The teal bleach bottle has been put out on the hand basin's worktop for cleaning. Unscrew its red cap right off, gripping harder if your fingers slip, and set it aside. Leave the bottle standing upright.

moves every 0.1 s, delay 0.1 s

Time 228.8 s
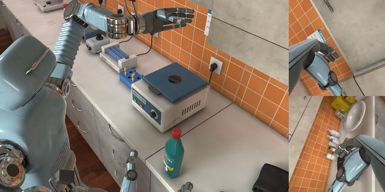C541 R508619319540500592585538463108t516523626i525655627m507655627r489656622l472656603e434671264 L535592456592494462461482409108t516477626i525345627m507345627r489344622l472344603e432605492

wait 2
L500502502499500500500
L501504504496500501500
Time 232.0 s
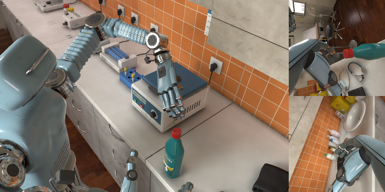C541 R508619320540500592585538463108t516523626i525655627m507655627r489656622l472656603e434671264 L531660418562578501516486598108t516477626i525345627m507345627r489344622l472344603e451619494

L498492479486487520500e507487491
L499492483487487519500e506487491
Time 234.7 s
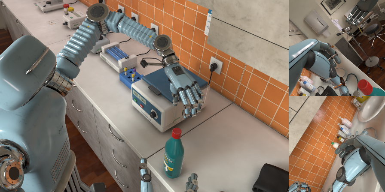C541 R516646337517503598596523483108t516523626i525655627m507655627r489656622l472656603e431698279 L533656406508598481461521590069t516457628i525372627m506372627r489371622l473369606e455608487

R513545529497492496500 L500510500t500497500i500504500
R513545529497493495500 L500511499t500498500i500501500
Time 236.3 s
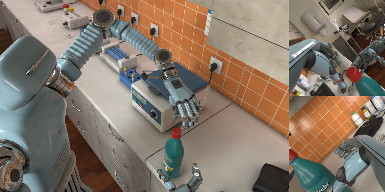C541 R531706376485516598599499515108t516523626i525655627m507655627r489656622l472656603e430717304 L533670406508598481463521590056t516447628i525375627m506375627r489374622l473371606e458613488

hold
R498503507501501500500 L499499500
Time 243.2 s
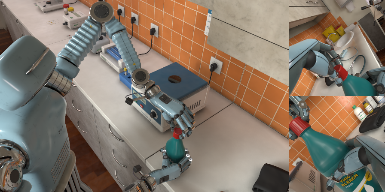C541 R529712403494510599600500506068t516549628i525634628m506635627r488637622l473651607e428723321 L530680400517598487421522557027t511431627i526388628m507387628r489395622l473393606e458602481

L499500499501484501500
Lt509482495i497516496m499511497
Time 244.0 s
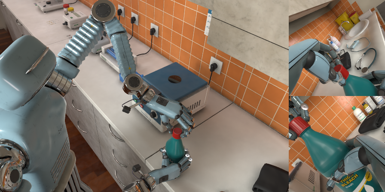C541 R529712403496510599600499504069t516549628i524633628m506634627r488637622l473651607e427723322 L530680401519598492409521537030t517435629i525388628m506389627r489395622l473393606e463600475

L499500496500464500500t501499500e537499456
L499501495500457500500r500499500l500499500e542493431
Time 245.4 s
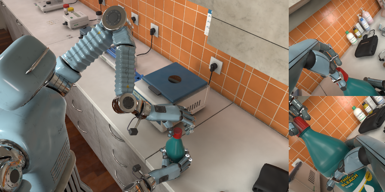C541 R529712403496510599600499505069t516549628i524633628m506634627r488637622l473651607e427723322 L531679399520598499402520507048t517444628i525380627m506380628r489380622l473377606e472599464

R500500500 L499500502499539500500e463534569
L500499502499536499500t500498500
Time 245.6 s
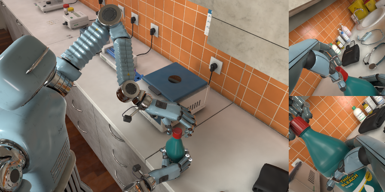C541 R529712403496510599600499505069t516549628i524633628m506634627r488637622l473651607e427723322 L531679399518598494408519535048t516444628i525380627m506380628r489380622l473377606e465606479

L501499503499534499500t500497500e475511527
L502499502499532500500
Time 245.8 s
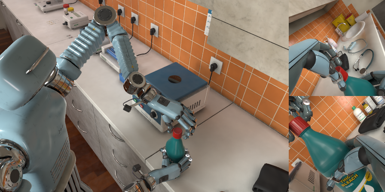C541 R529712403496510599600499504069t516549628i524633628m506634627r488637622l473651607e427723322 L531679400516598489421520558047t516443628i525380627m506380628r489380622l473377606e459608484

L502498501499532500500
L502498501498530500500
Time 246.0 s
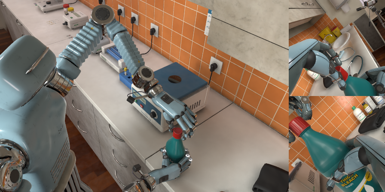C541 R529712403496510599600499504069t516549628i524633628m506635627r488637622l473651607e427723322 L531679399513598485437520575046t516442628i525380627m506380628r489380622l473377606e458607484

L502499502499526500500e511505495
L501500502500519500500t500501500i500512500m500512500r500512500l500512500
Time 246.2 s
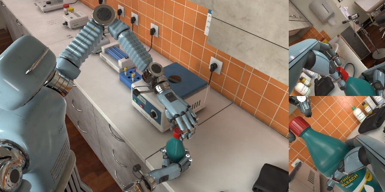C541 R529712403496510599600500504069t516549628i524633628m506635627r488637622l473651607e427723322 L531679400510598482454521586046t516442628i525380627m506380628r489380622l473377606e461608483

L500500503500510500500
Lt500498500i500499500m500498499r500503500l500503500e501505502
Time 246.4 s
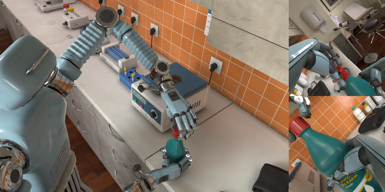C541 R529712403496510599600500504069t516549628i524633628m506635627r488637622l473651607e427723322 L531679400508598481461520590037t516443628i525389628m506389628r489389622l472387606e462609483

L499500502500501500500t500492499i499498499m500496499r499500500l500500499
L499500502500496500500t500491499i499499499m500498499r500501500
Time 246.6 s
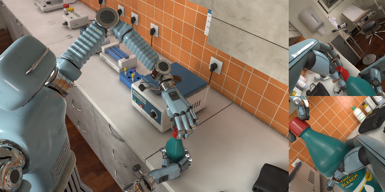C541 R529712403496510599600499504069t516549628i524633628m506635627r488637622l473651607e427723322 L531679401508598481462520590039t516440628i525385627m506385627r489388623l472385606e462610483

L499500501500487500500t500493499i500503499r500502500l500502500
L498499499500478500500t500495500i500504500m500503500r500502500l500502501
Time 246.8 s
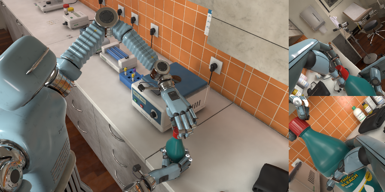C541 R529712403496510599600499505069t516549628i524633628m506635627r488637622l473651607e427723322 L531679401510598482454521587033t516436627i525386627m506386627r489390623l473387606e460609485

L498499498500471500500t501495500i500505500m500504500r500502500l500502501
L498499497499468500500t501495500i499506500l500502500
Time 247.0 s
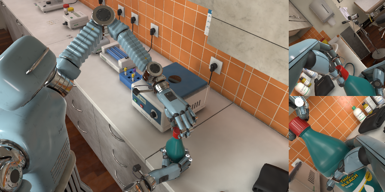C541 R529712403495510599600499505069t516549628i524633628m506635627r488637622l473651607e427723322 L530679401513598484437521575031t516434627i525387627m506387627r488391623l473388606e457608485

L498500498500468500500t501492498i499508499m500506499r500504500l500504500e504499497
L498500498501469501500t501491498i499508499
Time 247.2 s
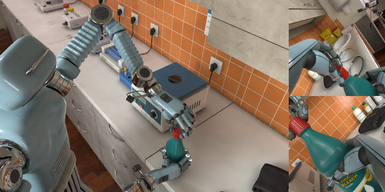C541 R529712403495510599600499505069t516549628i524633628m506635627r488637622l473651607e427723322 L530679400517598487420521557030t516434627i525388627m506388627r489392623l472390606e458608485

L498500497501468501500t501490498i499508499m500506499r500503500l500503500
L499500496500466500500i499509499
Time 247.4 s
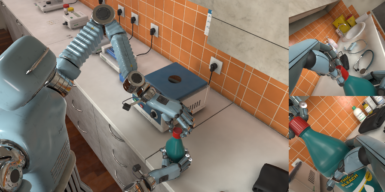C541 R529712403496510599600499505069t516549628i524633628m506635627r488637622l473651607e427723322 L530679400519598492409520536030t516434626i525388627m506388627r489394623l472392606e463606480

L499500496500464500500t501490499e539481442
L500500496501460500500t501489499i499510499e540480424
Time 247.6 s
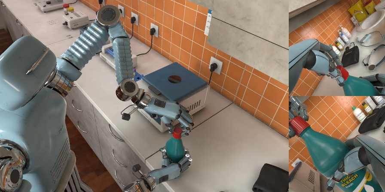C541 R529712403496510599600499504069t516549628i524633628m506635627r488637622l473651607e427723322 L530679400520598497403521510029t516433627i525388628m506388627r489395623l472392606e471602469

L501499494501455500500t501489498i499510498m500507499e537486413
L500499494501455501500i499511498e528496418
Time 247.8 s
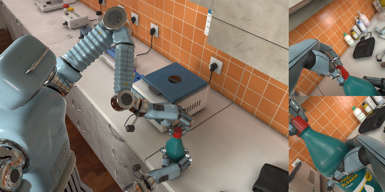C541 R529712403496510599600499504069t516549628i524633628m506635627r488637622l473651607e427723322 L530679400520598504405521477029t516433627i525388628m506388628r489395623l472392606e479599451

L500500494501459501500t501488498e519504433
L500500496501472500500t501494499i499505499m500504499
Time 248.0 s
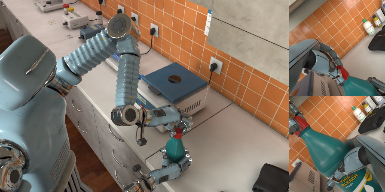C541 R529712402496510599600499504069t516549628i524633628m506635627r488637622l473651607e427723322 L530679399518598510416521449029t516433627i525388628m506388628r489395623l472392606e484599436

L501500499t500501500i499500500m500501500
Rt501518500r501494501l500498501 L502500501500503501500t500503500i500498500m500498500r500498500l500498500
